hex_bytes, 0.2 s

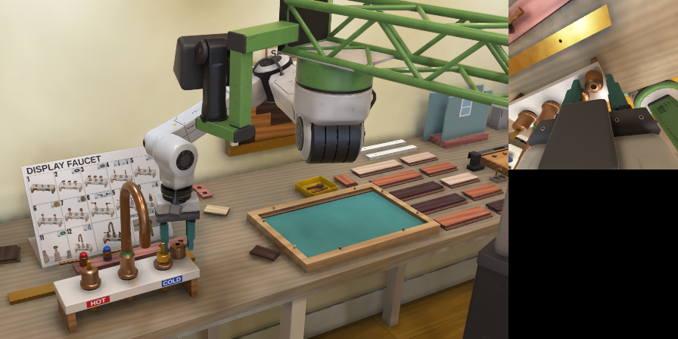R -152 774 1282, 0 100 0, 97 0 25, 47. Base. Camera 1670, 1 41 91, 100 -3 0

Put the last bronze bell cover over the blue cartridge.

7FA80783D80080080081F800800800
